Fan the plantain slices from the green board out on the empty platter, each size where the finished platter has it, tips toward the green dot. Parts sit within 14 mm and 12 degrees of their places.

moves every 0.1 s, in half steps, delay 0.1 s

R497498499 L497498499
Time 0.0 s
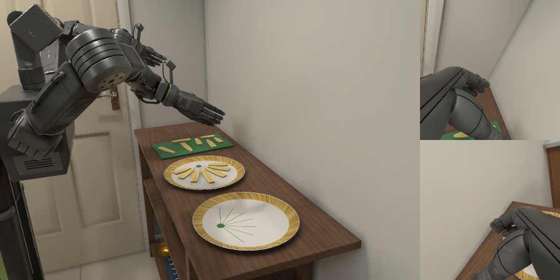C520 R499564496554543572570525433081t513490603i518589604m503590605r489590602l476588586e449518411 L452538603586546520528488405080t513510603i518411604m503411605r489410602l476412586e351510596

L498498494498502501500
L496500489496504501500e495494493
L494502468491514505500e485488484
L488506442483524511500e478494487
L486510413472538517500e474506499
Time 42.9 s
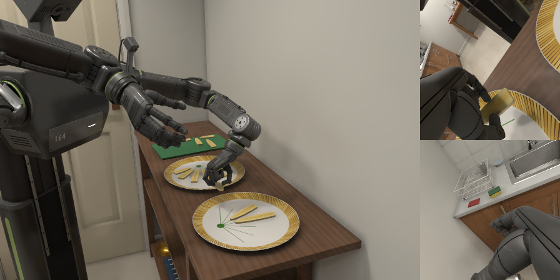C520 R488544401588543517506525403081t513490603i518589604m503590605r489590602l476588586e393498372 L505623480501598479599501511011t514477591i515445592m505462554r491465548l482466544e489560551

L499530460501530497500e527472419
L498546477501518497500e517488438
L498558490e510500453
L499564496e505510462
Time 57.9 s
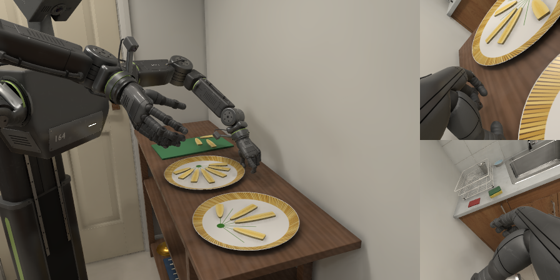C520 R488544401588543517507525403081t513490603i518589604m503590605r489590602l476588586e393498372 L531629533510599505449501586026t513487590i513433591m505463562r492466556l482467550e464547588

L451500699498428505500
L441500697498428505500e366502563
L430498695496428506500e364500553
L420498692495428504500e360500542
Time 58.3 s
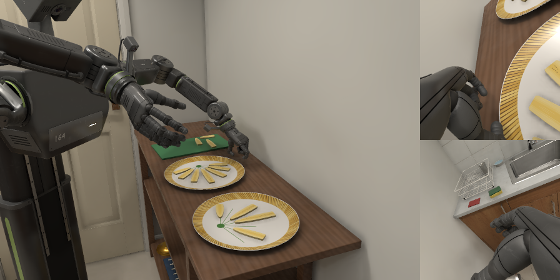C520 R488544401588543517507525403081t513490603i518589604m503590605r489590602l476588586e393498372 L523629564505600506420501560026t513487590i513433591m505463562r492466556l482467550e443548599

L408498690495426504500e366496530
L401498686494426502500e371492520
L393500683494428502500e373492511
L391498679494430502500e383492502
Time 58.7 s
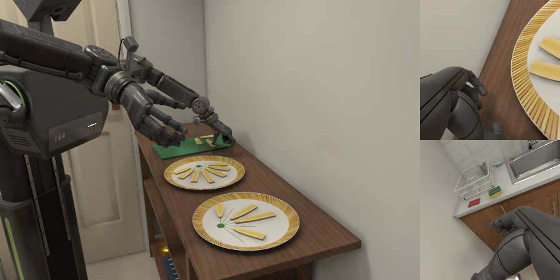C520 R488544401588543517507525403081t513490603i518589604m503590605r489590602l476588586e393498372 L508629593502600503403501525026t513487590i513433591m505463562r492466556l482467550e422547603

L393498668496434501500e398494497
L398500651496440501500
L409504630497448499500
L422508608497456499500
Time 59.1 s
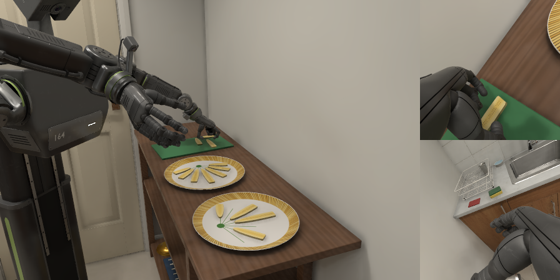C520 R488544401588543517507525403081t513490603i518589604m503590605r489590602l476588586e394498372 L490630620500600501401501488026t513487590i513433591m505463562r492466556l482467550e407546602

L441516581498466501500
L456522558498476501500
L473526536500486500500
L485526521500492500500
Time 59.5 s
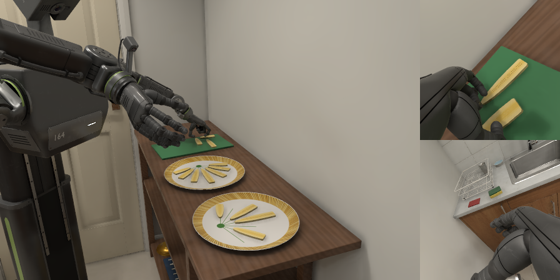C520 R488544401588543517507525403081t513490603i518589604m503590605r489590602l476588586e394498372 L484632628500600499403500476026t513487590i513433591m505463562r492466556l482467550e403548601

L493520509
hold
hold
L497500499
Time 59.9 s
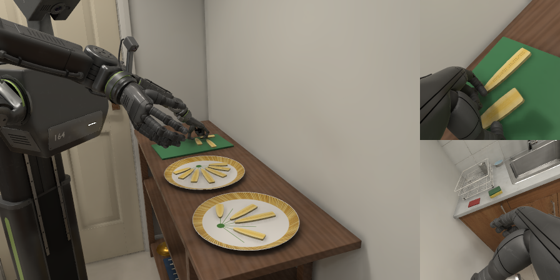C520 R488544401588543517507525403081t513490603i518589604m503590605r489590602l476588586e394498372 L483635630500600499403500474026t513487590i513433591m505463562r492466556l482467550e403550601

hold
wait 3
L499498496
hold
hold
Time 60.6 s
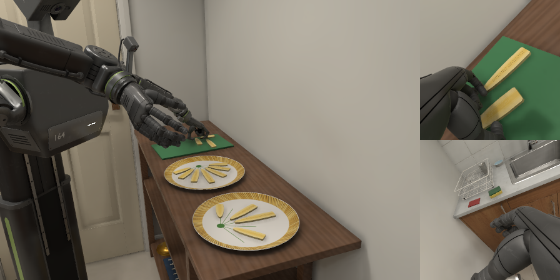C520 R488544401588543517507525403081t513490603i518589604m503590605r489590602l476588586e394498372 L483635629500600499403500474026t513487590i513433591m505463562r492466556l482467550e404550601

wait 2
L497506499502500499500t501496500i500505500
L499514498
L499516498502502499500i500505500
L499516498t500498500i500505500
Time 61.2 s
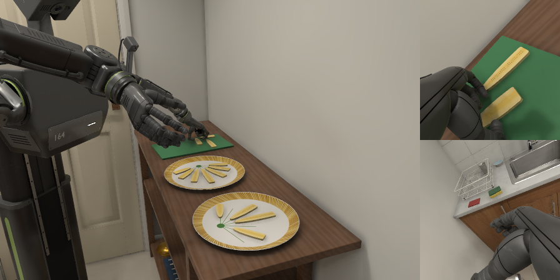C520 R488544401588543517507525403081t513490603i518589604m503590605r489590602l476588586e394498372 L483637629500600500403500474021t514484590i514437591m505463562r492466556l482467550e404551601

Li501505500
Lt500498500i500504500
Lt500497500i500504500
Lt501496500i501504500
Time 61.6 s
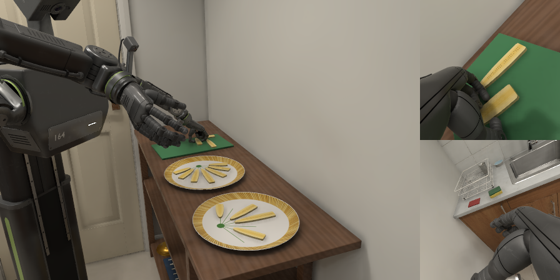C520 R488544401588543517507525403081t513490603i518589604m503590605r489590602l476588586e394498372 L483638629500600500403500475016t514482590i514443591m505463562r492466556l482467550e405552601

Lt501496500i501504500
Lt501496500i501504500
Lt500499500i500501500
L497498499t500497498i500503498m500500498r500500498l500500498
L497496499m500500497
L497492499t500496499i500505499r500500497l501500498
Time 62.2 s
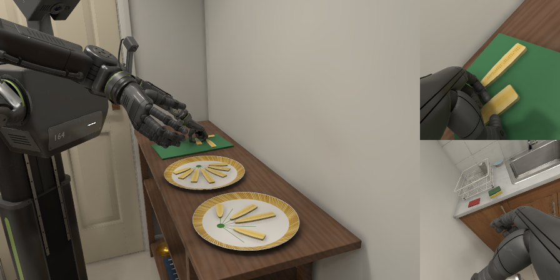C520 R488544401588543517507525403081t513490603i518589604m503590605r489590602l476588586e394498372 L483638629500600500403500475011t514478590i515446591m505463561r492466555l482467549e405552601

L497484499m500500497l501499498
L497478499i501506498r500500498
L497474499m500500497r500500498l500500498
L497474499
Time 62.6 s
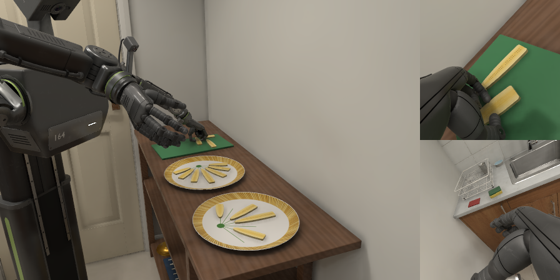C520 R488544401588543517507525403081t513490603i518589604m503590605r489590602l476588586e394498372 L483636629500600500403500475010t514478591i515446592m505463558r492466552l483466547e404550601

L497476499m500500497r500500498l500500498
L497480499
L499486498
L499490498m500499499r500499499l500499499
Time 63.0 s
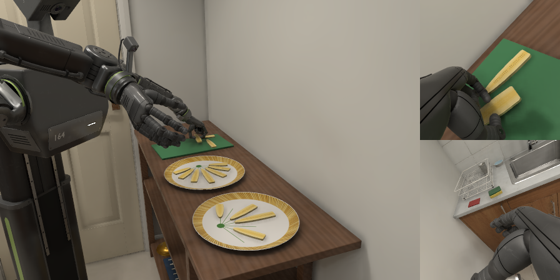C520 R488544401588543517507525403081t513490603i518589604m503590605r489590602l476588586e394498372 L483633629500600500403500475010t514478591i515446592m505463555r492466550l482466545e403548601

hold
hold
Lr499499499
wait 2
L499498496
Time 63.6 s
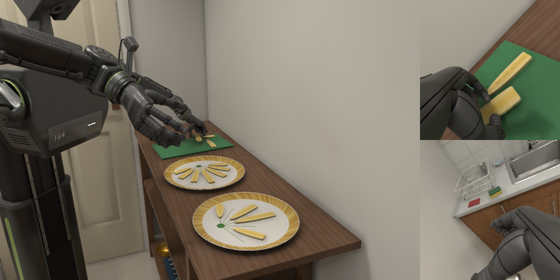C520 R488544401588543517507525403081t513490603i518589604m503590605r489590602l476588586e394498372 L483632629500600500403500475011t514478591i515446592m505462554r491464548l482465544e403548601

L500496494500504500500
L502490482500512500500
L503486469500522500500
L507482446501538502500
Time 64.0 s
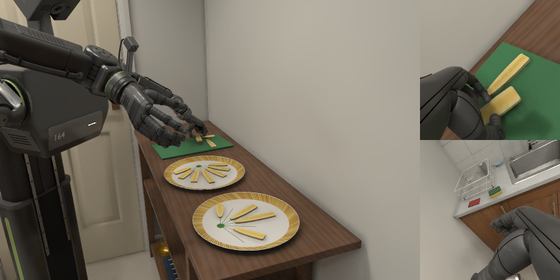C520 R488544401588543517507525403081t513490603i518589604m503590605r489590602l476588586e394498372 L484632627500600500402500480011t514478591i515446592m505462554r491464548l482465544e402548601

L513482424501554502500
L520484396499574503500
L526488372499590503500
L530492351500606504500
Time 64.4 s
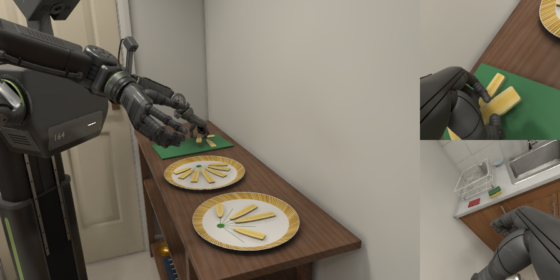C520 R488544401588543517507525403081t513490603i518589604m503590605r489590602l476588586e394498372 L486630614499600501401498513011t514478591i515446592m505462554r491464548l482465544e401552601

L531494336501616504500
L533496324501624504500
L533496320501628504500e595520508
L533498320501630504500
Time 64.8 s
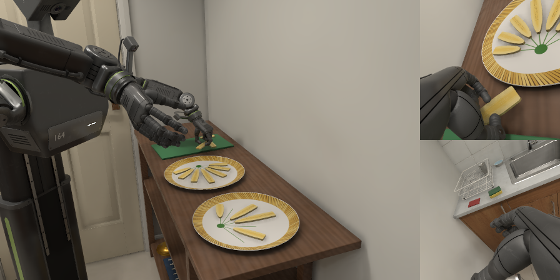C520 R488544401588543517506525403081t513490603i518589604m503590605r489590602l476588586e394498372 L493629584498600504434495575011t514478591i515446592m505462554r491464548l482465544e410556602

L533498320501630504500
L531496321503630501500e671470487
L529494321504630500500e694444470
L529496321504628500500e709438442
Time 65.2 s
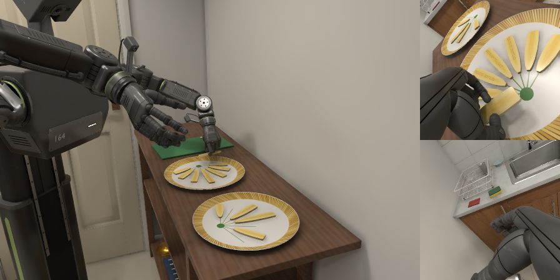C520 R488544401588543517506525403081t513490603i518589604m503590605r489590602l476588586e393498372 L498629561500600507489493599011t514478591i515446592m505462554r491464548l482465544e434553601

L528500318504628500500e710450412
L527502314503628501500e702470385
L527500316502628499500
L525498316501628497500
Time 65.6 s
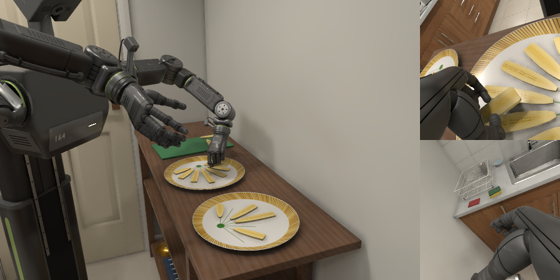C520 R488544401588543517506525403081t513490603i518589604m503590605r489590602l476588586e393498372 L504629533505600508555490583011t514478591i515446592m505462554r491464548l482465544e466547586

L526498318501628497500
L525498321500626496500e629500306
L526498325500624496500e604502297
L524498336500616496500e578500296
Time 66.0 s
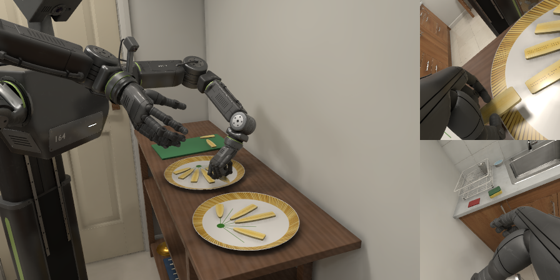C520 R488544401588543517506525403081t513490603i518589604m503590605r489590602l476588586e393498372 L509629502511599502597489521011t514478591i515446592m505462554r491464548l482465544e488547559

L521500350500606496500t499496497i501504498e553498304
L517502373499590496500e531494325
L515506395499574496500e514496349
L512514425499556496500e504502383
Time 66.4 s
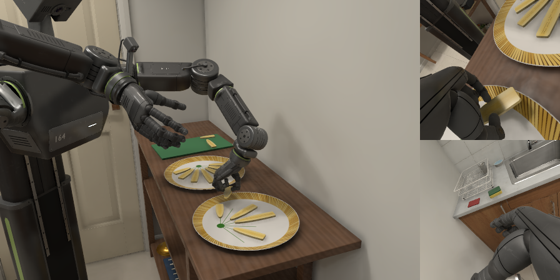C520 R488544401588543517506525403081t513490603i518589604m503590605r489590602l476588586e393498372 L513630482512599497596488473010t514477591i515445592m505462554r491464548l482465544e495546531

L508524448499538496500
L504534471499522496500
L501538487499512498500
L500536496
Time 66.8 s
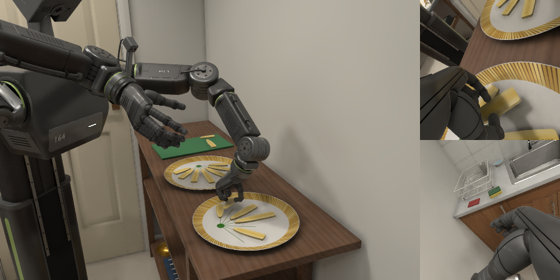C520 R488544401588543517506525403081t513490603i518589604m503590605r489590602l476588586e393498372 L514634477512599495591486461010t514477590i515445592m505462554r491464548l482465544e495549520

L498530501
L498520501
L498512501
L498506501499500498500
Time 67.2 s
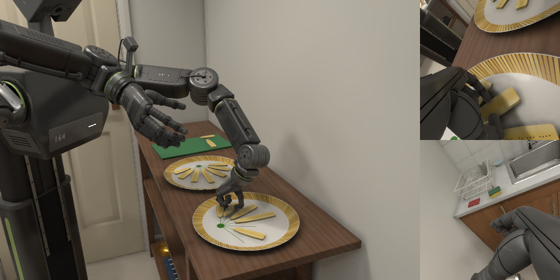C520 R488544401588543517507525403081t513490603i518589604m503590605r489590602l476588586e393498372 L514638477512599494591487460010t514477590i515445592m505462554r491464548l482465544e495552518

hold
hold
hold
L498500501t500498499i500504499
L498496501t500499500i500501500
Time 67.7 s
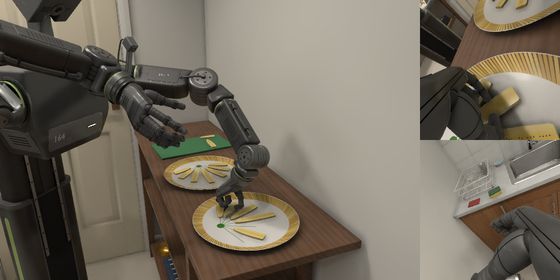C520 R488544401588543517507525403081t513490603i518589604m503590605r489590602l476588586e393498372 L514638477513599494591486460010t514477591i515446591m505462554r491464548l482465544e495552518

L498488501t500501500i500499500
L499478503t500502500i500498500
L499458503500498500500t500503500i500498500
L498444507500496500500t499506500i499494500m500501503r500500501l500500501e504464516
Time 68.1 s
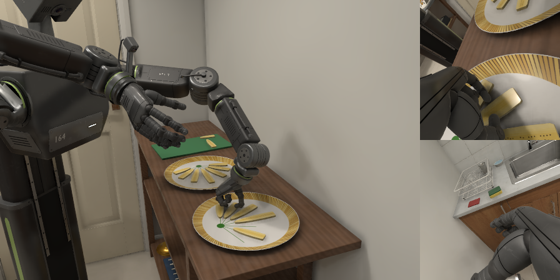C520 R488544401588543517507525403081t513490603i518589604m503590605r489590602l476588586e393498372 L514636477513599494591486460013t513479591i515444592m505462554r491464548l482465544e495550520

L496448517500488500500t499509501i498490500m500500505r500500503e504464526
L496462527499478498500t500507500i499491500m500500505r500502505l500501505e503468540
L494480550496464495500m500500505r500501504e503476568
L493490569495448491500i500498500r500500502l500500503e494476597
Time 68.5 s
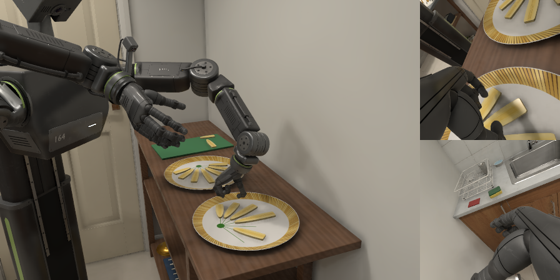C520 R488544401588543517507525403081t513490603i518589604m503590605r489590602l476588586e393498372 L514629481515599495595484472026t513487591i513434592m505463560r491466553l482466548e495544526

L490492596490428485500m500501503r500500502l500500501e485472639
L485492617486410480500l500500501e464486683
L482490636479392474500m500500501e430512729
L481486651472382468500r500500501e393524743
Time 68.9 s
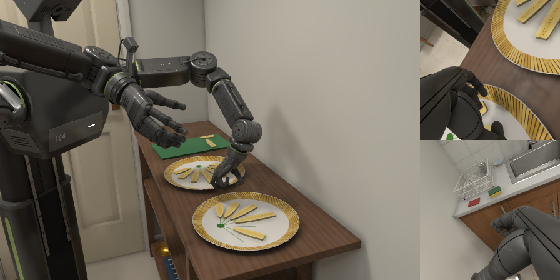C520 R488544401588543517507525403081t513490603i518589604m503590605r489590602l476588586e393498372 L513628497526596498596474513026t513488591i513434592m505464562r491466555l482466549e491541551

L480486660469374465500e354526737
L482484664467372464500l501501500
L480486664465372464500
L479488662464374469500l501501501
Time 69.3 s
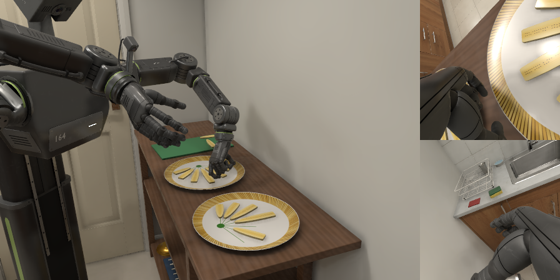C520 R488544401588543517507525403081t513490603i518589604m503590605r489590602l476588586e393498372 L511626522544590506559466573026t513488591i513434592m505463563r491466555l482467549e466546586

L479490662464378473500
L480492664463382478500e299524578
L481494666464386486500e316524550
L479498667465390492500e333528528
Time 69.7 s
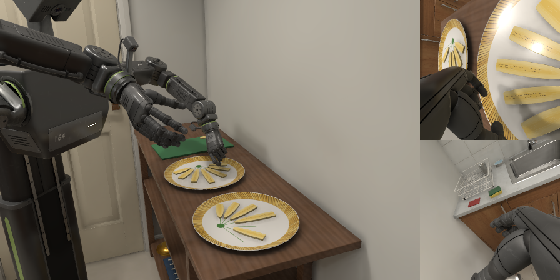C520 R488544401588543517507525403081t513490603i518589604m503590605r489590602l476588586e393498372 L508625548547586519498480598026t513488591i513434592m505463563r491466555l482468550e435550601

L481502666461390500500e357526513
L481506666457390506500e380526501
L481508668455386511500e406522496
L482508670453384516500e424522493
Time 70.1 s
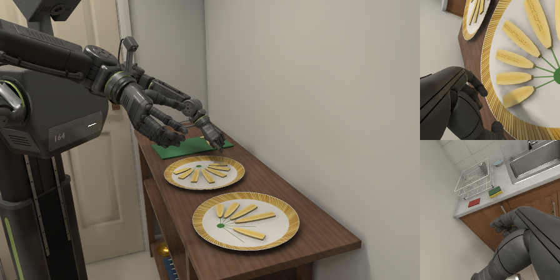C520 R488544401588543517507525403081t513490603i518589604m503590605r489590602l476588586e393498372 L505626574532592523443500582026t513488591i513434592m505463563r491466555l482468550e414554602

L481510668452380519500e443520492
L481510666452378521500e463520493
L482510659458380518500e476516494
L482510648466386517500e490516495
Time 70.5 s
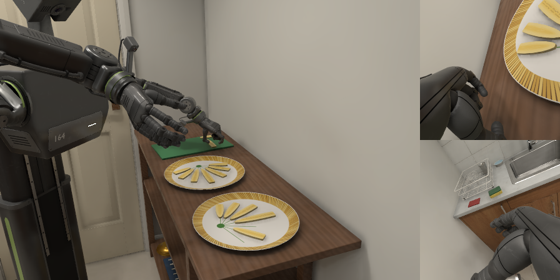C520 R488544401588543517507525403081t513490603i518589604m503590605r489590602l476588586e393498372 L501628599510599512405506530026t513488591i513434592m505463563r491466555l482468550e407557601

L485510628473400515500
L488514608483416511500
L491520581490436506500
L493524559495454504500
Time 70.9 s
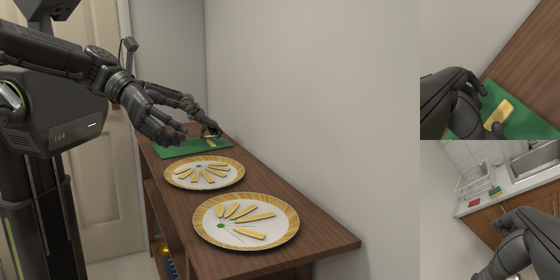C520 R488544401588543517507525403081t513490603i518589604m503590605r489590602l476588586e393498372 L499630617501600501402501481026t513488591i513434592m505463563r491466555l482468550e407559601

L497526536499470503500
L497524520
L499518509500492500500
hold
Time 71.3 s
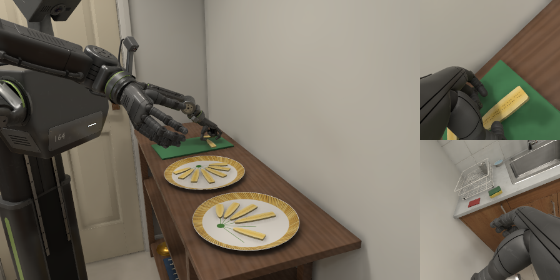C520 R488544401588543517507525403081t513490603i518589604m503590605r489590602l476588586e393498372 L498635622499600500405499468026t513488591i513434592m505463563r491466555l482468550e409561601

L498504501
hold
hold
hold
L497508497502500499500t500497500i500503500
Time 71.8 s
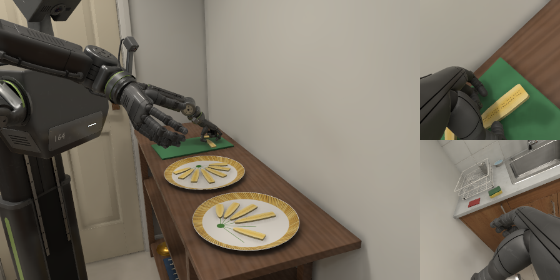C520 R488544401588543517507525403081t513490603i518589604m503590605r489590602l476588586e393498372 L498635622500600499405499467026t513488591i513434592m505463563r491466555l482468550e409562601

L498514494t500495500i500505500
L496518495i500505500
L497516497i501505500
Li501505500
